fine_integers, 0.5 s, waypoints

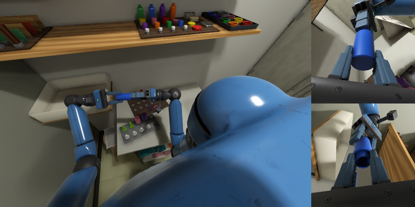R 462 -188 1208, 59 81 -3, -31 26 91, 27. L 509 -128 1204, -41 -90 -12, -48 32 -81, 39. Base. Head -38 52. Camera 89 -46 1638, 48 -38 -79, -62 -78 0
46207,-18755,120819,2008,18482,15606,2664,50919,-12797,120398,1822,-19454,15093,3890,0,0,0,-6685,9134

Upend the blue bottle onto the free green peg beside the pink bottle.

45467,-20343,120672,1975,18456,15658,3854,51869,-11462,120178,1844,-19490,15109,3291,-61,-59,0,-6619,9136
